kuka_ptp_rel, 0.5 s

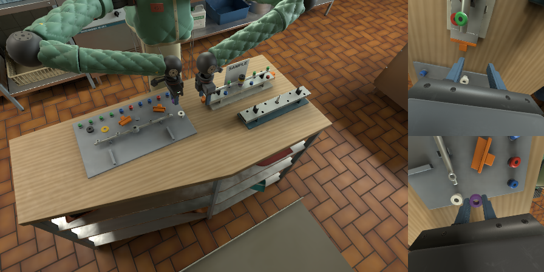R joints 98 40 -108 126 87 -76 -15, 595 -86 79, 0 0 -100, -99 -16 0, 27. L joints 105 33 -112 117 95 -72 0, 651 48 106, 0 0 -100, 99 15 0, 52. Torso joints 633. Base. Camera 1358 -245 938, -50 22 -84, 33 94 5

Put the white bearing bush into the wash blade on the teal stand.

R: PTP_REL {A1 2.85, A2 11.87, A3 -0.49, A4 2.87, A5 1.39, A6 -2.22, A7 -9.24}
R: GRIP(0.3)
L: PTP_REL {A1 -2.57, A2 -11.05, A3 0.77, A4 -5.78, A5 -0.20, A6 1.66, A7 5.54}
SET_base({forward 0.0, left 0.1, turn_left 0.07})
